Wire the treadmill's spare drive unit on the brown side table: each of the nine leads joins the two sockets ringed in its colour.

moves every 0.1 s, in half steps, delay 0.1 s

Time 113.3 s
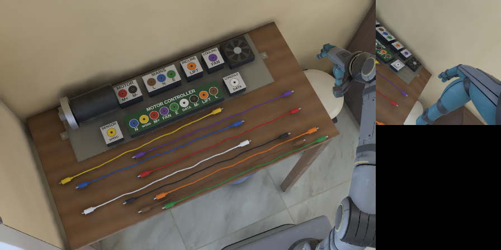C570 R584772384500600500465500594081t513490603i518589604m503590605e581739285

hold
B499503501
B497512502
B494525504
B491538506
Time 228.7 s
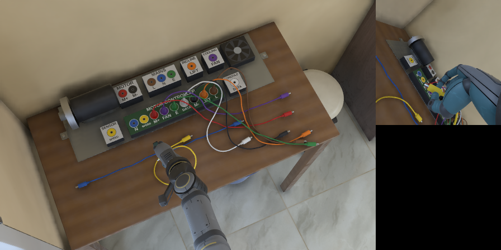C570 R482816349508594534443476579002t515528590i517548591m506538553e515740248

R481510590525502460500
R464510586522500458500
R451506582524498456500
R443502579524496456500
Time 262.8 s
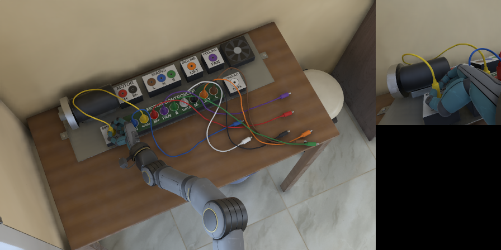C570 R435846372414545525518480596001t521530590i515548591m505537553e517784295

R497510494506498499500
R497512494508498499500
R499514496508498499500
R499516496508500497500
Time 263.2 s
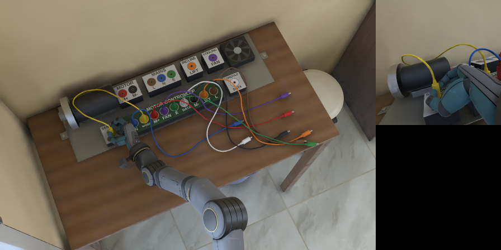C570 R435846372414543527518476595001t521530590i515548591m505537553e517784295

R500518498
R500518500
hold
hold
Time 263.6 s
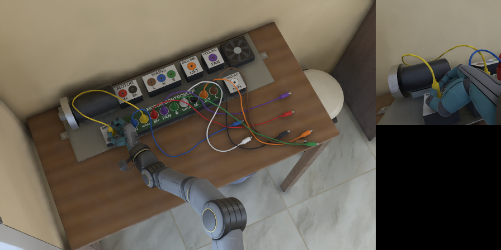C570 R435846372414543528518473595000t521530589i515548591m505537553e517785295

hold
Rt497508496i502491495
Rt499500500i500499500
Rt500499500i500501500
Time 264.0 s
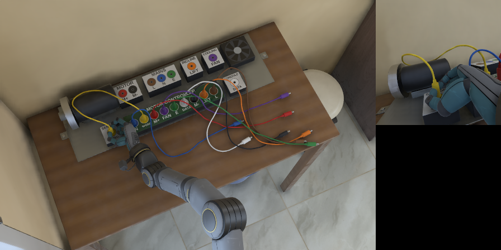C570 R435847372415544528517474595001t522530589i516549591m505537553e517785295

R498510500t499498500i499501500
Rt500498500i500502500
Rt499497500
Rt496494501i499506500m500499503
Rt494493501i499505500m500500505
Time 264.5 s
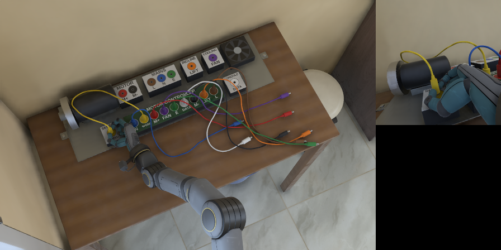C570 R435848372415544528517474595004t522527589i515551591m505537553e516786295

Rt493492502m500500505
Rt492493501i500501500m500500505
R500504498496500501500t490494501m500500504
R500500498490500501500t489494501m500500504
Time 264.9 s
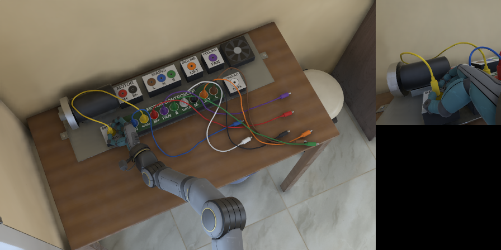C570 R435847372414544527518475595011t519523589i514556591m505537560e516785295

R502498498484500502500t489495500m500500502
R502496498482498505500t489496500
R502494500480498505500t491497500
R502490500480500505500t493499500
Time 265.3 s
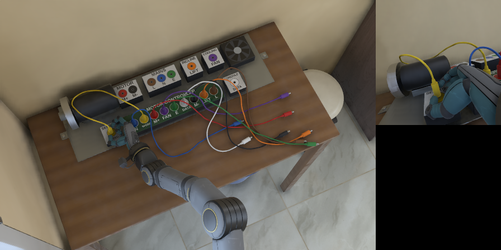C570 R435846372414545523518483597014t512520590i515556591m505537562e518783295

R504488501480500503500t496500500
R504486499480500503500t500501501
R502488500484500502500t506503501
R500492500490500503500t507503500
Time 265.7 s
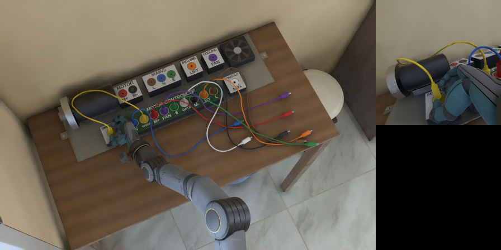C570 R435844372413545518518496598014t509520591i515556591m505537562e519781294

R500498500497500510500
R500502500503500524500t503502500
R502502502504500528500
R502500502503500522500
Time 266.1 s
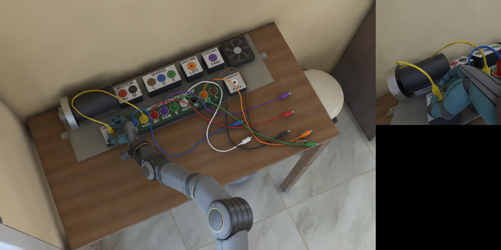C570 R435844372410539517518498598011t514523591i515556591m505537562e522785296

hold
R500498500
hold
hold
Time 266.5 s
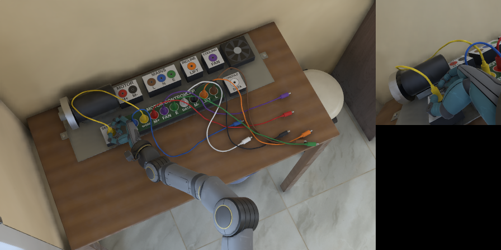C570 R435844372407532518518498598011t514523591i515556591m505537562e524787296

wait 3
R500500500
hold
hold
R500500498t500504500i500495500
hold
R498500498i500495500
Rt500502500i501495500
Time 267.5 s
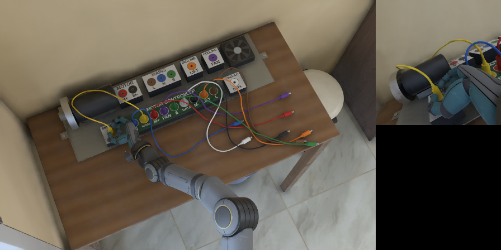C570 R435844372407532518518498598006t515526591i515552592m505537562e524787296

R500500500t500502500i501495500
Ri500500499
Rt500502498i500497498
Rt501506495i501492495m500500497
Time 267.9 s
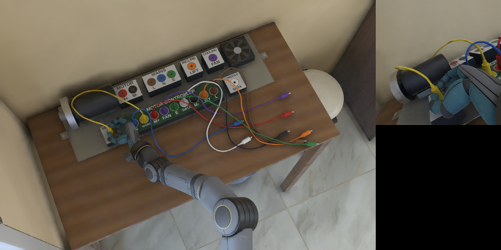C570 R434844372407532518518498598003t515527591i515550592m505537562e524788296

Rt501510494i502489494
hold
Rt501512494i502488494m500500497
hold
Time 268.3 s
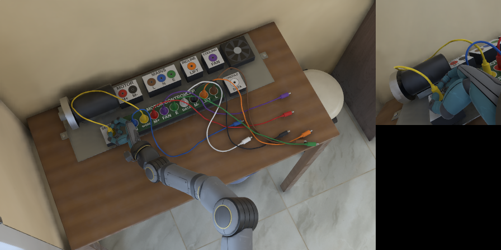C570 R434844372407532518518498598003t515527590i515549591m505537559e524788296

Ri502488494m500500497
Rt501512494m500500497
R500502500
R502506498
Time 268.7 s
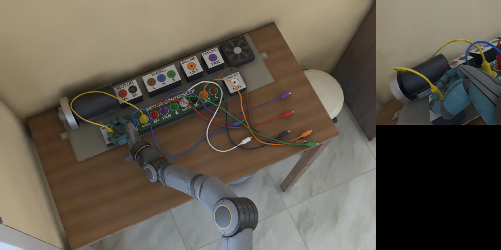C570 R434844372407532518518498598002t514527590i515548592m506537555e524787296

R502508498m500501498
hold
hold
R502506500506500499500t502514493i503486491
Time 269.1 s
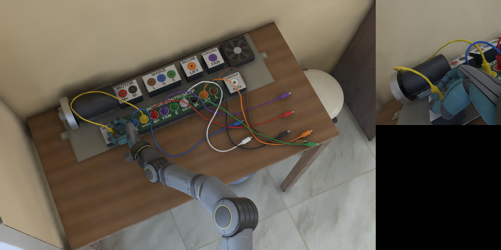C570 R434844372407532518518498598003t515527590i515548592m506538553e524788296

R504506499512500496500t503518490i504483487
R504508499514500496500
R504510499512500496500
R502514500510500499500
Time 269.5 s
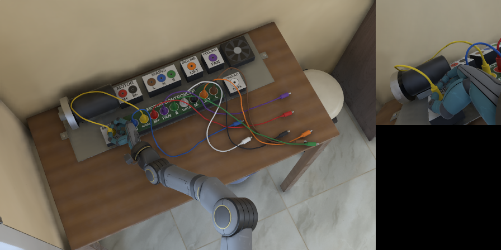C570 R435844372408532520518491598003t516528590i516548592m506538553e524789296

R502514500510500499500
R502516500510500497500
R500516498510500497500
R500518498508500497500e503520504
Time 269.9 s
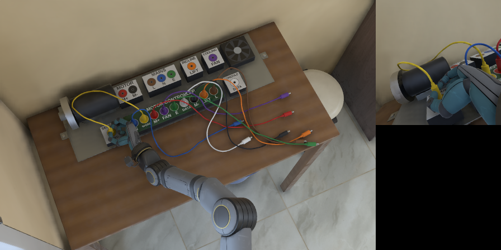C570 R435845372408532523518484597002t519528590i516548592m506538553e523790297

R500518498508500497500e503520504
R500518500e503520504
R501518504e498514502
Rt496516490e498512502
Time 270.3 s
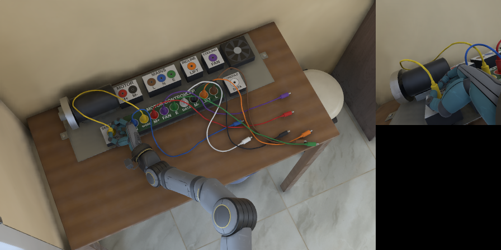C570 R435845372408532524518480596001t521529590i516548591m506538553e523792297

hold
hold
hold
R499508494494500501500t495518489i504482486
R499504490492498501500t495519488i504481485
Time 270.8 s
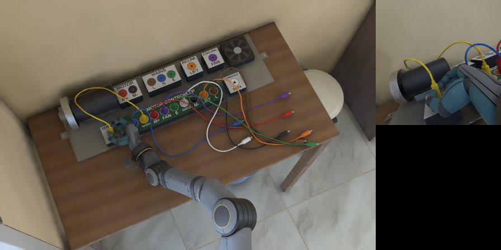C570 R435846372408532524518480596001t521529590i516548591m506538553e523792297

R499504490494498501500
R499508492500498500500i505480484
R499510496506500497500
R499512496508500497500
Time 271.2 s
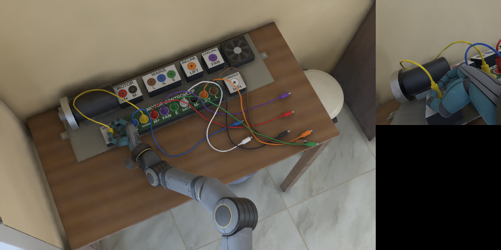C570 R435845372408531523518482597001t519529590i515548592m506538553e524792297

R499516496508500497500
R499518496506500497500
R500518498
R500518500
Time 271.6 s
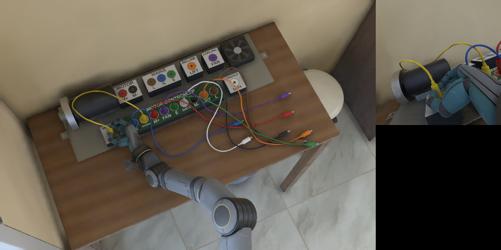C570 R435845371408531525518477596001t519529590i515548592m506538553e523792297

R500518502t499519487i505480485
hold
hold
hold
